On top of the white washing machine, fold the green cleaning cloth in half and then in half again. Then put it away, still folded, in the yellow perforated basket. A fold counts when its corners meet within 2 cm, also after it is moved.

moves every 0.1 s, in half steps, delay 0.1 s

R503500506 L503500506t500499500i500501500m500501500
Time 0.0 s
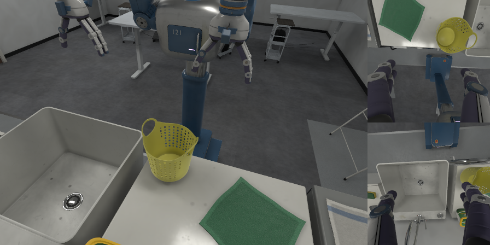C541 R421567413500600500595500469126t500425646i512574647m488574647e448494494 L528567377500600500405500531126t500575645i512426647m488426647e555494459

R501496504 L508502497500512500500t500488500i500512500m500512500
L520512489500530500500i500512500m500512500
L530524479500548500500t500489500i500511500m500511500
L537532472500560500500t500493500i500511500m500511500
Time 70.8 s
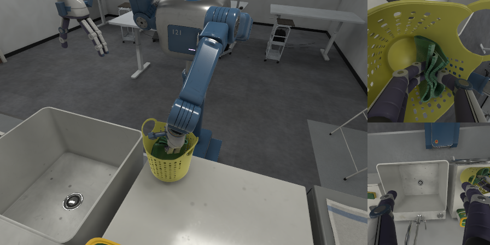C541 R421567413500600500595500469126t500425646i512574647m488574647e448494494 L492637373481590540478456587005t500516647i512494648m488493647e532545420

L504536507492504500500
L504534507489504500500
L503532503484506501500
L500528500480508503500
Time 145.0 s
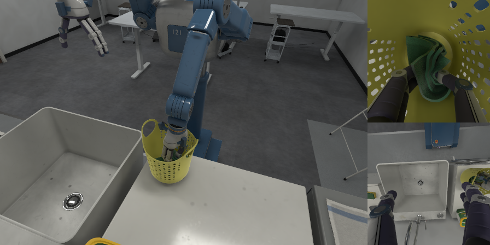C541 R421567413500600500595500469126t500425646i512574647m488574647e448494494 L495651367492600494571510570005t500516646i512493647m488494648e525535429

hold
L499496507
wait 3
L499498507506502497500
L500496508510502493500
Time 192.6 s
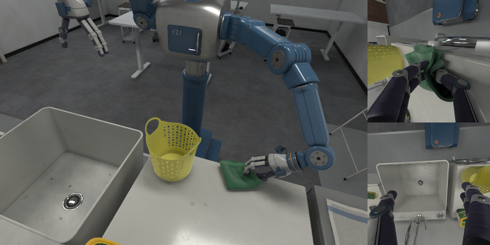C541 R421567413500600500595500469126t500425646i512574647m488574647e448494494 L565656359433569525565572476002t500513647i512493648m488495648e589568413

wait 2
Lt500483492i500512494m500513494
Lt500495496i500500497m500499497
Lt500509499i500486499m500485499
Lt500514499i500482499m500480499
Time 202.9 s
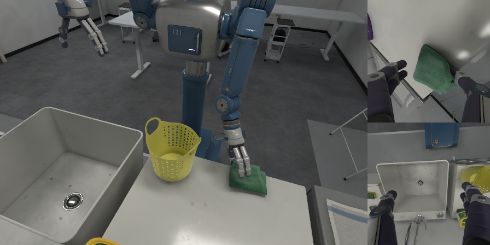C541 R421567413500600500595500469126t500425646i512574647m488574647e448494494 L554651360522581446492557582088t500553646i512448647m488448647e555526422

hold
hold
hold
L506500508500496500500t500493500i500505500m500504500
L506502511501492499500
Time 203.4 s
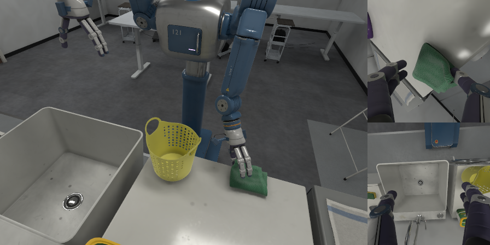C541 R421567413500600500595500469126t500425646i512574647m488574647e448494494 L555651360523581446492557582088t500553646i512448647m488448647e555526422

L506504511501492499500t500495500m500504500
L506504511503492500500i500505500m500504500
L506504511503490500500i500505500m500505500
L506504511501490499500t500504500i500505500
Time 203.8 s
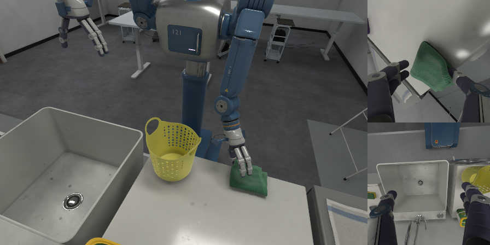C541 R421567413500600500595500469126t500425646i512574647m488574647e448494494 L556651361526582449487556582077t500547646i512453647m488452647e553527422

L506504511501492499500i500505500m500505500
L506502511501492499500i500505500m500505500
L506502511501490499500i500505500m500505500
L506504511500490500500i500505500m500505500
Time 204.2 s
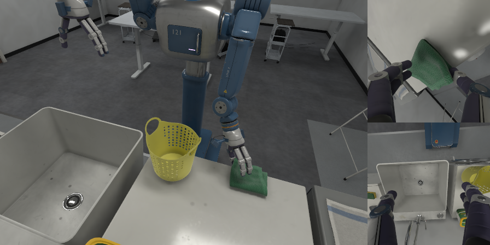C541 R421567413500600500595500469126t500425646i512574647m488574647e448494494 L556652362530582452482554582075t500551646i512459647m488458647e551527422

L504504510500490500500i500505500m500505500
L504502510501490499500i500505500m500505500
L504502510503492500500i500505500m500505500
L504504513503492500500i500505500m500505500
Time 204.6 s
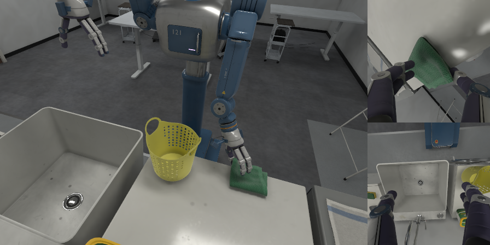C541 R421567413500600500595500469126t500425646i512574647m488574647e448494494 L556653363533583455476554581070t500551646i512465647m488463647e549528422

L504504513501490499500i500505500m500505500
L503502511500490500500i500505500m500505500
L504502510500492500500i500505500m500506500
L504502510501492499500i500505500m500506500
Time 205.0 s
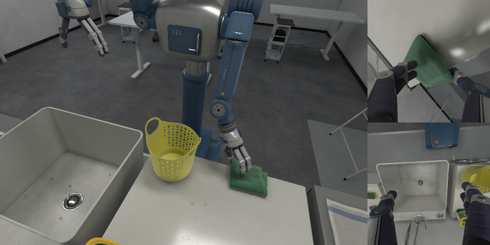C541 R421567413500600500595500469126t500425646i512574647m488574647e448494494 L556654364536583458471553580064t500551646i512470647m488469647e547529422

L504504510503490500500i500505500m500506500
L503502511501490501500i500505500m500506500
L503502511i500505500m500506500
L501502510501498499500i500505500m500506500
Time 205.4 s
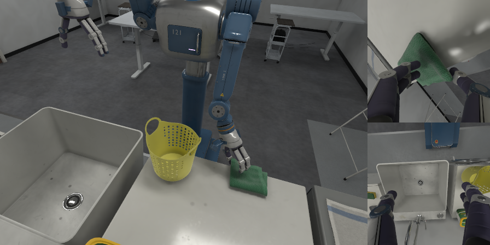C541 R421567413500600500595500469126t500425646i512574647m488574647e448494494 L556655365538584462466551579058t500551646i512476647m488475647e546530422

L501502510i500505500m500506500
L503502508i500505500m500506500
L504502510500500500500i500505500m500506500
L503502511i500506500m500506500
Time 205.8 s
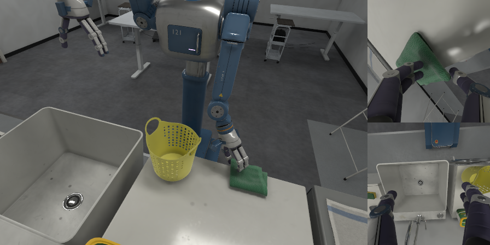C541 R421567413500600500595500469126t500425646i512574647m488574647e448494494 L556655366539584463465551579051t500551646i512482647m488483647e545530422

L503502511503500500500i500506500m500506500
L501502510i500506500m500506500
Li500506500m500506500
Li500506500m500506500
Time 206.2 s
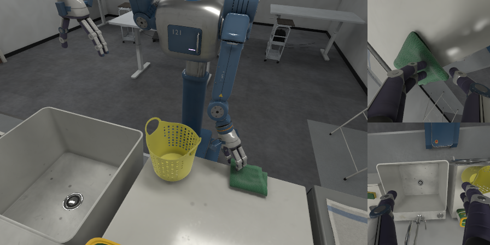C541 R421567413500600500595500469126t500425646i512574647m488574647e448494494 L555656367539585465465549580045t500551646i512489647m488490647e544530422

Li500506500m500506500
Li500506500m500506500
Li500506499m500505499
Lt500494500i500503499
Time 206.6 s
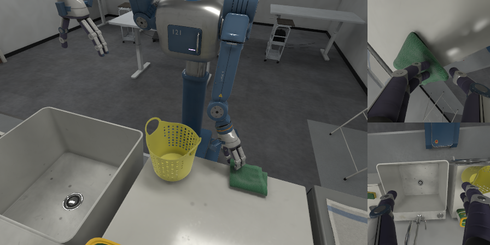C541 R421567413500600500595500469126t500425646i512574647m488574647e448494494 L555656367539585465465549580038t500551646i512495647m488496647e544530422

Lt500489499i500505497m500505497
Lt500494500i500502500m500501500
Lt500495500
Lt500495500
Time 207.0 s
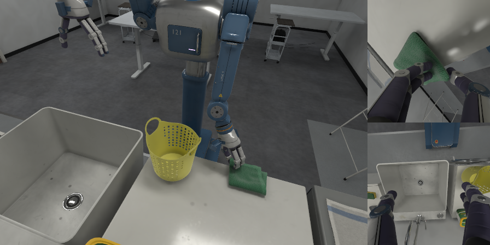C541 R421567413500600500595500469126t500425646i512574647m488574647e448494494 L555656367539585465465549580026t500543646i512499646m488500646e544530422

hold
Lt500495500
Lt500495500
Lt500495500
L504494507t500495500
L503488508t500495500
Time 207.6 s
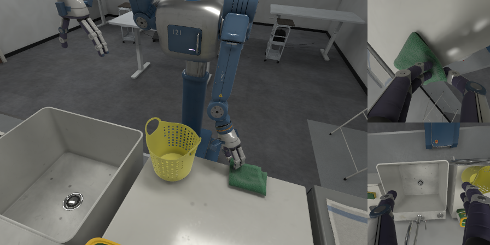C541 R421567413500600500595500469126t500425646i512574647m488574647e448494494 L555656367539585465465549580018t500535646i512500647m488500647e544530422

L503486508t500495500
L503486508t500495500
L504490507t500495500
Lt500495500
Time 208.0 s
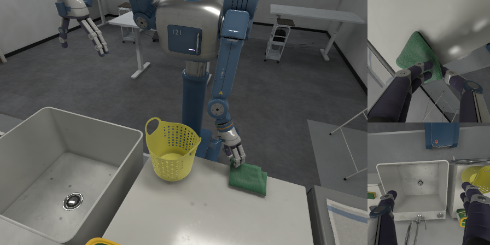C541 R421567413500600500595500469126t500425646i512574647m488574647e448494494 L555653367539585465465549580012t500529646i512500647m488500647e544528423

Lt500495500
Lt500495500
Lt500495500
Lt500495500
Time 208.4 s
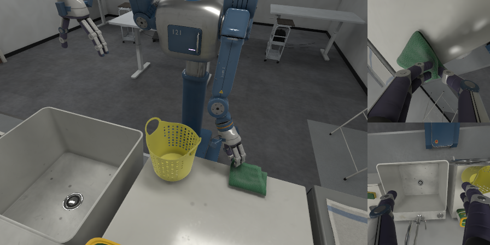C541 R421567412500600500595500469126t500425646i512574647m488574647e448494494 L555653367539585465465549580007t500524646i512500647m488500647e544528423

Lt500494500
Lt500494500
Lt500494500
Lt500493499
L503498506t500495499
L503488500504506504500t500493497i500506497m500506497
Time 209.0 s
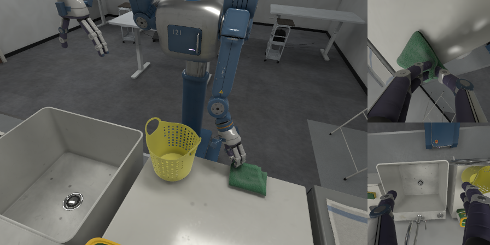C541 R421567413500600500595500469126t500425646i512574647m488574647e448494494 L555653367539585465465549580002t500517647i512498648m488498648e544528423

L504476490508512508500t500488495i500509495m500510495
L504466479513518513500t500484493i500512494m500512494
L503462472517522514500
L500462463517522514500
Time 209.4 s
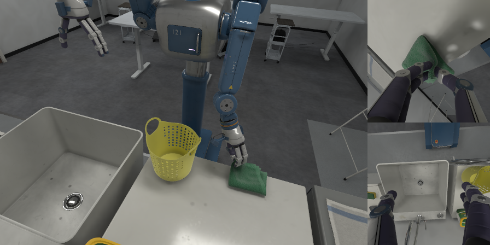C541 R421567413500600500595500469126t500425646i512574647m488574647e448494494 L555648364530590468470541586000t500516646i512499647m488499647e551524424

L496464459516522513500
L490474453517522511500
L487484450516522510500
L486494449514522509500
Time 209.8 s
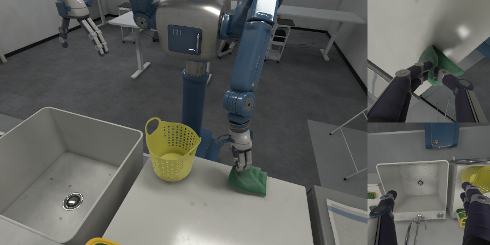C541 R421567413500600500595500469126t500425646i512574647m488574647e448494494 L552642353516596476481527594000t500516646i512499647m488499647e560523424

L486498449513520507500
L486500449511518506500
L486504452511516506500
L487514456508512506500
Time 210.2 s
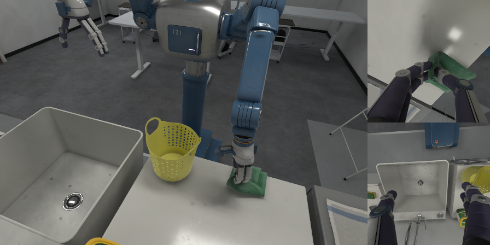C541 R421567412500600500595500469126t500425646i512574647m488574647e448494494 L549642341509598483493517598000t500516646i512499647m488499647e560531419

L489526460506512506500
L492534475504510504500
L493538487504508501500
L497534497503506500500
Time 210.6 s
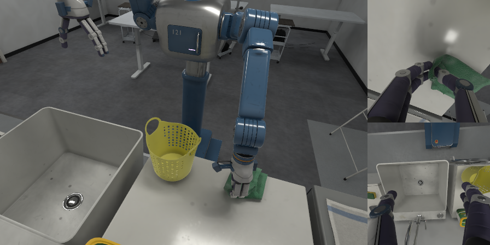C541 R421567412500600500595500469126t500425646i512574647m488574647e448494494 L546648333504599488500512599000t500516646i512499647m488499647e557544413

L500528503503506500500
L503522514
hold
L507512527
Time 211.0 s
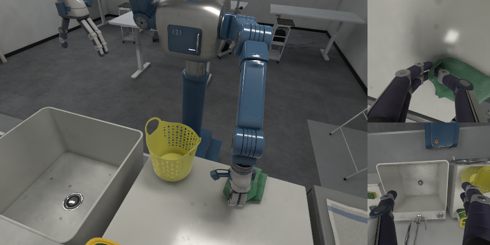C541 R421567413500600500595500469126t500425646i512574647m488574647e448494494 L544652329503599488504512599000t500516646i512499647m488499647e555553411

L506510528504500499500
hold
hold
hold
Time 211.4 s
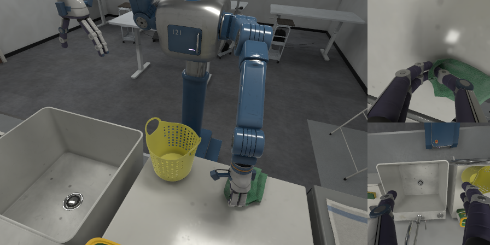C541 R421567413500600500595500469126t500425646i512574647m488574647e448494494 L544651329503599487504513599000t500516646i512499647m488499647e555553411

L507516535
hold
hold
hold
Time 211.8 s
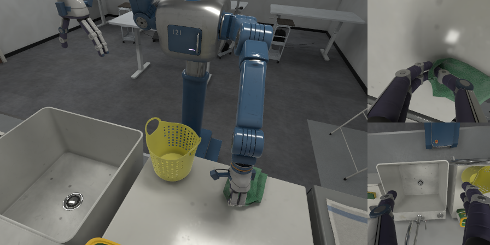C541 R421567413500600500595500469126t500425646i512574647m488574647e448494494 L544651329503599487504513599000t500516646i512499647m488499647e555553411

hold
L507514533
hold
L507508530506504497500
L508494525501514490500
L508480523497524486500
L507472521496530482500t500486494
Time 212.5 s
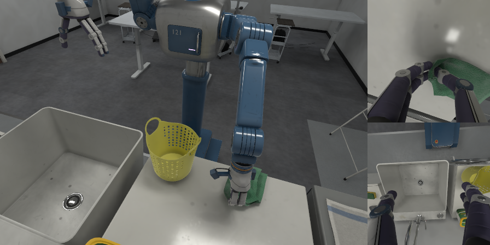C541 R421567412500600500595500469126t500425646i512574647m488574647e448494494 L545650329505599486509514599000t500516646i512499647m488499647e555551412

L506470517494532480500
L504472513494534483500
L504472507497534486500
L504474501496536487500
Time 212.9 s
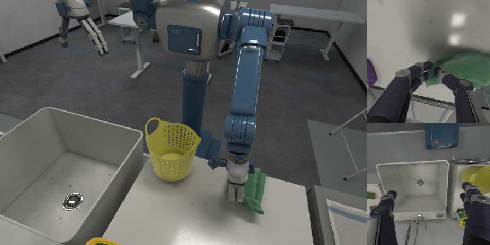C541 R421567413500600500595500469126t500425646i512574647m488574647e448494494 L545643328512597478533517593000t500516646i512499647m488499647e553543414

L504482499496536490500
L501496496494536494500
L500508494494534497500
L500516494496526501500
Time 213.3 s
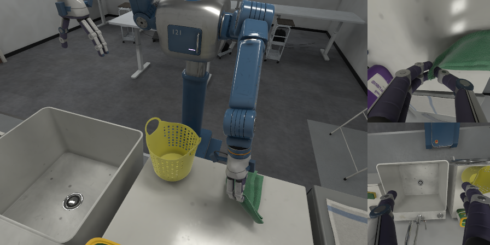C541 R421567413500600500595500469126t500425646i512574647m488574647e448494494 L544639326512595471557517580000t500515646i512499647m488500647e554540415

L500518494497518503500
L501510499496510501500
L504500504
hold
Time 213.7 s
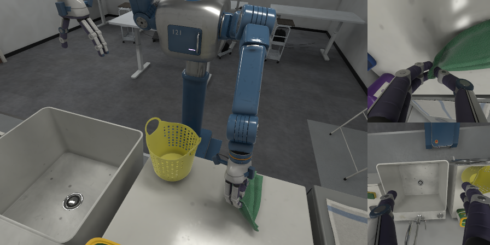C541 R421567412500600500595500469126t500425646i512574647m488574647e448494494 L543643324507594468568519571000t500515646i512499647m488500647e555542414

hold
hold
hold
L504496504
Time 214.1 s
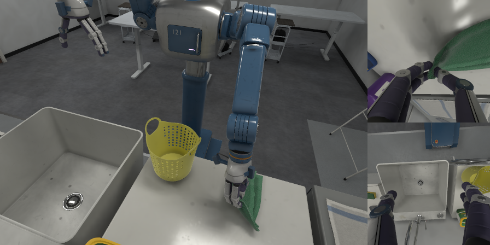C541 R421567413500600500595500469126t500425646i512574647m488574647e448494494 L543643324506594467568520570000t500515646i512499647m488500647e555542414

L504496504501500499500
hold
hold
hold
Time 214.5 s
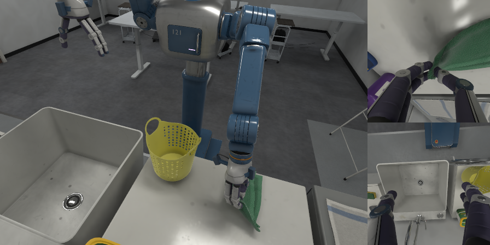C541 R421567413500600500595500469126t500425646i512574647m488574647e448494494 L543642323506594467568520570000t500515646i512499647m488500647e555542414

hold
L506484511500496500500
L506468514500490500500
L506452517500486500500
L504442521501482501500
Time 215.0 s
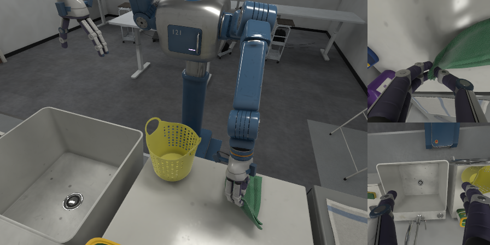C541 R421567412500600501595500469126t500425646i512574647m488574647e448494494 L544638324507594468565520573000t500515646i512499647m488500647e555540415

L504430518500480503500
L504424518501478504500
L503418514501476504500
L501420513499478504500
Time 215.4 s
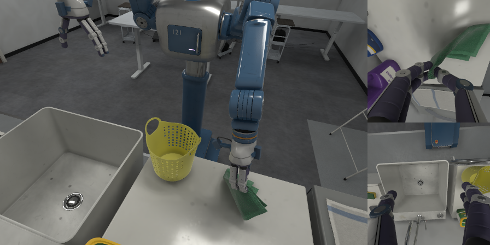C541 R421567413500600500595500469126t500425646i512574647m488574647e448494494 L544624326509595469553521582000t500515646i512500646m488499647e556531419

L500420511497480506500
L500424508497482506500
L499432504497486503500
L497438500496488501500
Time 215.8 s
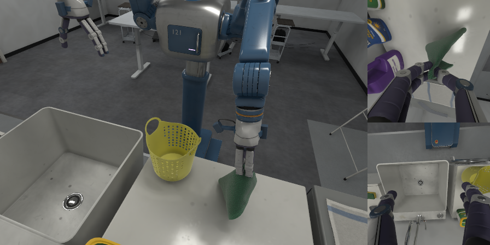C541 R421567413500600500595500469126t500425646i512574647m488574647e448494494 L543608327510595469541525588000t500515646i512500646m488499647e556523424

L499448499497490503500
L499454499497492503500
L501466501497494503500
L501474504
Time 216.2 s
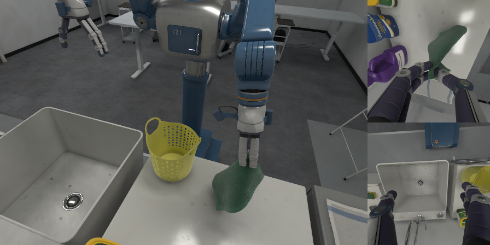C541 R421567412500600500595500469126t500425646i512574647m488574647e448494494 L542597325510594467535527590000t500515646i512500646m488499647e556520426

L503484506500496500500
hold
hold
L504502510500500500500
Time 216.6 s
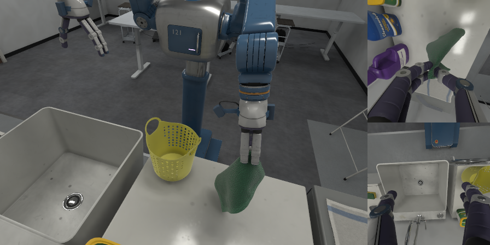C541 R421567413500600500595500469126t500425646i512574647m488574647e448494494 L541595325510594467533528590000t500515646i512500646m488499647e556520426

L504502510
hold
hold
hold
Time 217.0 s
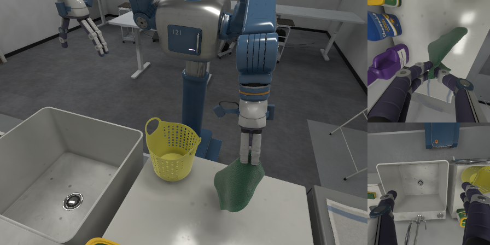C541 R421567413500600500595500469126t500425646i512574647m488574647e448494494 L541595325510594467533528590000t500515646i512500646m488499647e556520426

hold
L504502510
hold
hold
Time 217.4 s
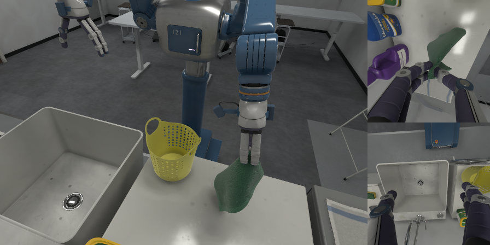C541 R421567412500600500595500469126t500425646i512574647m488574647e448494494 L541595325510594467533528590000t500515646i512500646m488499647e556520426

hold
hold
hold
hold
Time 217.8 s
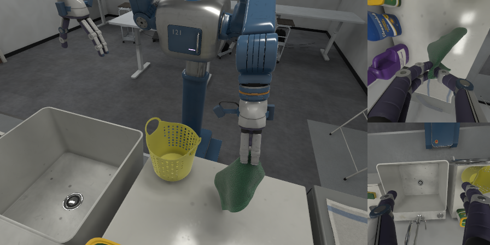C541 R421567413500600500595500469126t500425646i512574647m488574647e448494494 L541595325510594467533528590000t500515646i512500646m488499647e556520426

hold
hold
hold
hold
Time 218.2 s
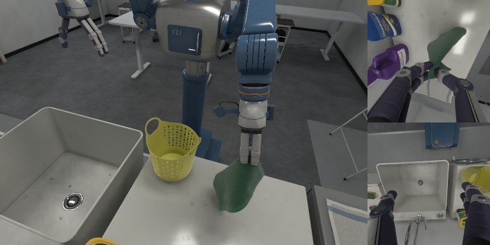C541 R421567413500600500595500469126t500425646i512574647m488574647e448494494 L541595325510594467533528590000t500515646i512500646m488499647e556520426

hold
hold
hold
hold
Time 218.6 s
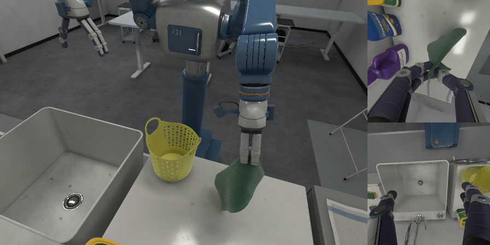C541 R421567413500600500595500469126t500425646i512574647m488574647e448494494 L541595325510594467533528590000t500515646i512500646m488499647e556520426

hold
hold
hold
hold
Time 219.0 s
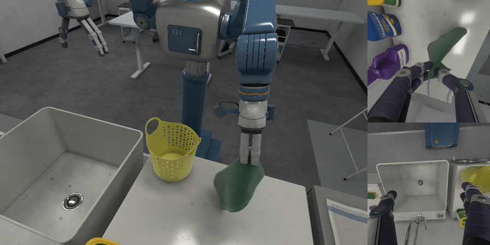C541 R421567413500600500595500469126t500425646i512574647m488574647e448494494 L541595325510594467533528590000t500515646i512500646m488499647e556520426

hold
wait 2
L516498516501494499500
L528496523503486497500
L541492533506478497500
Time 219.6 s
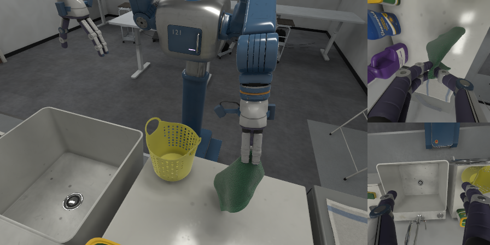C541 R421567412500600500595500469126t500425646i512574647m488574647e448494494 L543595326511594468531527591000t500515646i512500646m488499647e556519426

L549492538507474496500
L559494543508470494500
L564494547511466494500
L565496548513464496500
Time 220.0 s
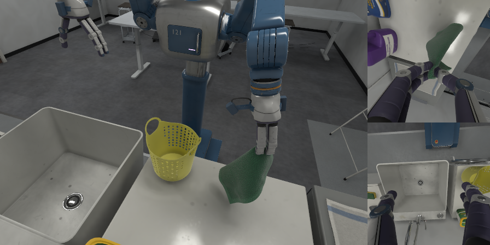C541 R421567413500600500595500469126t500425646i512574647m488574647e448494494 L553594333519595476514522597000t500515646i512500646m488499647e560516428

L564496547513464496500
L562498545514466497500
L559500545514466500500
L555502544516468501500
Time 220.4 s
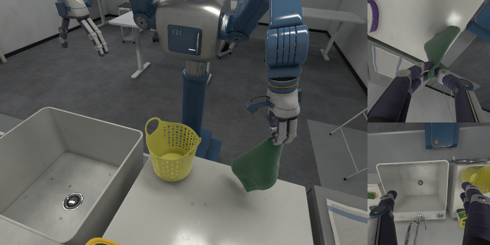C541 R421567413500600500595500469126t500425646i512574647m488574647e448494494 L566594342524597491490512599000t500516646i512500646m488499647e567515429

L549502541514470500500
L542504537511476500500
L537502534510478501500
L531502528508482500500
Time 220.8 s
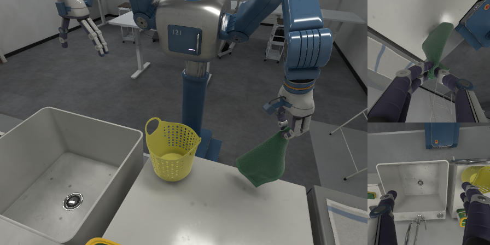C541 R421567412500600500595500469126t500425646i512574647m488574647e448494494 L575595349523597504471503596000t500516646i512501646m488499647e573516429

L525502523506486500500
L516500516503492500500
L507498510
hold
